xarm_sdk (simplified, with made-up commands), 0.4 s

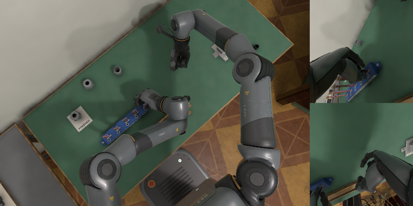R 520 -322 70, -55 72 -42, -2 -51 -86, 16, tips 17 24 108, 26 69 109, 6 43 74, -13 41 66. L 486 -132 51, 3 42 -91, -100 -6 -6, 17, tips 16 -30 124, 25 -63 125, 6 -64 125, -14 -63 121. Camera 317 -59 1057, 14 -11 -98, -62 -78 -1
right.set_servo_cartesian([520.1, -321.7, 69.6, -115.8, 17.0, 29.2])
right.set_gripper_position(139)
right.move_thumb(17.3, 23.9, 107.6)
right.move_index(26.0, 68.9, 109.3)
right.move_middle(5.6, 43.4, 74.4)
right.move_ring(-13.1, 40.6, 66.3)
left.set_servo_cartesian([485.6, -132.0, 51.4, -176.4, 24.5, -85.3])
left.set_gripper_position(149)
left.move_thumb(16.4, -30.3, 123.7)
left.move_index(25.0, -63.4, 124.6)
left.move_middle(5.6, -63.8, 125.0)
left.move_ring(-14.1, -63.5, 121.1)

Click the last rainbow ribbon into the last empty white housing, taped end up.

right.set_servo_cartesian([520.0, -321.9, 69.5, -115.8, 17.0, 29.3])
right.set_gripper_position(143)
right.move_thumb(17.3, 24.1, 107.6)
right.move_index(26.1, 68.9, 109.3)
right.move_middle(5.6, 43.4, 74.5)
right.move_ring(-13.3, 40.6, 66.4)
left.set_servo_cartesian([487.5, -131.6, 53.7, -179.8, 24.1, -85.2])
left.move_thumb(16.1, -30.6, 123.1)
left.move_index(24.7, -64.0, 124.4)
left.move_middle(5.6, -64.5, 124.9)
left.move_ring(-13.6, -63.5, 121.3)
